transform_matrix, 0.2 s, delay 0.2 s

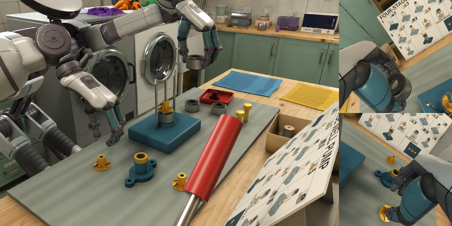R 609 -363 1005, 3 -1 -100, 97 -24 3, 38, tips 21 29 153, 34 87 155, 9 87 155. L 768 -83 1155, 0 0 -100, -97 25 0, 50, tips 21 -23 153, 34 -93 154, 9 -93 154. Camera 988 -890 1374, -32 84 -44, 93 36 1
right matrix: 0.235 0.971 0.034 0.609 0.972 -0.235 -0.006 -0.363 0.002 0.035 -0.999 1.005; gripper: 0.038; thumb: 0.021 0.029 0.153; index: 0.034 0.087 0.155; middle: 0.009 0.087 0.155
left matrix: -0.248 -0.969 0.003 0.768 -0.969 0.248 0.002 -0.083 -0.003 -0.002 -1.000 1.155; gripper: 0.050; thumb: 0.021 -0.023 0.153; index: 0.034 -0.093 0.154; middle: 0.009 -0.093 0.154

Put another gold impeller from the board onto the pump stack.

right matrix: 0.236 0.971 0.036 0.602 0.972 -0.236 -0.005 -0.379 0.004 0.036 -0.999 0.979; thumb: 0.021 0.028 0.153; index: 0.034 0.086 0.155; middle: 0.009 0.088 0.155
left matrix: -0.250 -0.968 0.000 0.718 -0.968 0.250 0.001 -0.137 -0.001 0.000 -1.000 1.159; gripper: 0.035; thumb: 0.023 -0.049 0.148; index: 0.032 -0.081 0.152; middle: 0.009 -0.080 0.151
